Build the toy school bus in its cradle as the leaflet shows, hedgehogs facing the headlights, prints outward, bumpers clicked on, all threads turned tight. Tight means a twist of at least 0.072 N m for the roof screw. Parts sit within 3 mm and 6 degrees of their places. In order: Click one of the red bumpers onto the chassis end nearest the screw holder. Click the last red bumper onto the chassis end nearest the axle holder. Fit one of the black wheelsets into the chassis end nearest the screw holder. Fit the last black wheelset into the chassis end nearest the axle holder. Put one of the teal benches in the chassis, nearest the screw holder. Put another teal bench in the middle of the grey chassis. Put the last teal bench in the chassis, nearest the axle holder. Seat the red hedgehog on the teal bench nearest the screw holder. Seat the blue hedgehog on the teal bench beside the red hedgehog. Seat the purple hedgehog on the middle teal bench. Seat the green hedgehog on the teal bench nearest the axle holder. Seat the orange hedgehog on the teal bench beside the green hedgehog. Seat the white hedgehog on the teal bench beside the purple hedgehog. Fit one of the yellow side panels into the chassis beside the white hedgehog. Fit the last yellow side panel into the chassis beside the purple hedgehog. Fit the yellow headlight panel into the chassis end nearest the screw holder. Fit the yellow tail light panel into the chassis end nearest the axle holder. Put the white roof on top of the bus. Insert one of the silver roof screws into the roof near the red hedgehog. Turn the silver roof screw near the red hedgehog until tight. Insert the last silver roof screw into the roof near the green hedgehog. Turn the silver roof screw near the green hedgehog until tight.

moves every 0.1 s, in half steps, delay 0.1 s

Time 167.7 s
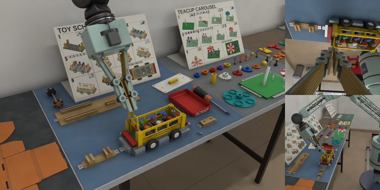C532 R492605406534582454585494553002e560483404

hold
hold
R502502501
R504496502
R504498502
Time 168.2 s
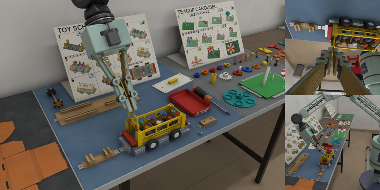C532 R492605407534582453585494553002e560483404

R502502501
R500508500
R500508500
hold
hold
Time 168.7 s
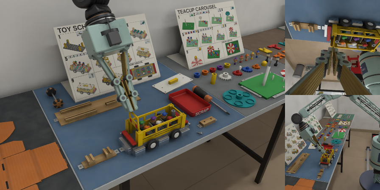C532 R492605407534582453585494553002e560483404

R500502500498500504500
R502498501496500507500
R502498501496500507500
R500500500496500507500
R500506500
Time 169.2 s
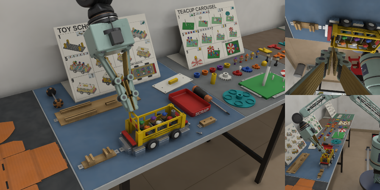C532 R493604407531582452585498553002e562481405

R500508500
hold
hold
R501504498
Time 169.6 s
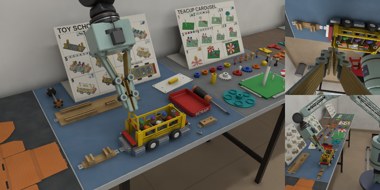C532 R493605407530582451585500553002e562481405

R501500498
R501496498
R500494500
R500494500
